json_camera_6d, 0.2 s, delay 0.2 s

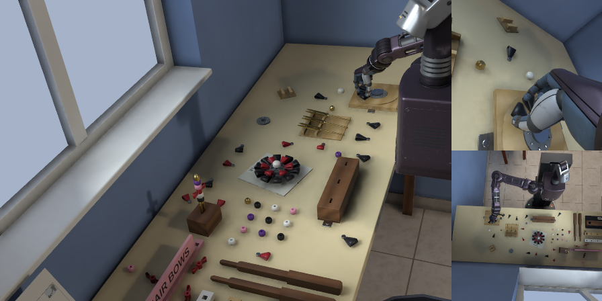R 468 -202 1934, 14 83 54, -49 -42 77, 18, tips 13 19 105, 13 62 106, 5 37 62, -8 34 55, -18 33 50. Base. Camera 1021, -13 -82 -55
{"arm": {"position": [0.468, -0.202, 1.934], "rotation": [-0.862, 0.370, -0.345, -0.487, -0.419, 0.767], "gripper": 0.018, "thumb": [0.013, 0.019, 0.105], "index": [0.013, 0.062, 0.106], "middle": [0.005, 0.037, 0.062], "ring": [-0.008, 0.034, 0.055], "little": [-0.018, 0.033, 0.050]}, "base": [0.000, 0.000, 0.000]}

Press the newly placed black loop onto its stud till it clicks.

{"arm": {"position": [0.506, -0.203, 1.934], "rotation": [-0.863, 0.368, -0.345, -0.455, -0.272, 0.848], "gripper": 0.018, "thumb": [0.013, 0.019, 0.105], "index": [0.013, 0.061, 0.106], "middle": [0.005, 0.037, 0.062], "ring": [-0.008, 0.034, 0.055], "little": [-0.017, 0.033, 0.050]}, "base": [0.000, 0.000, 0.000]}
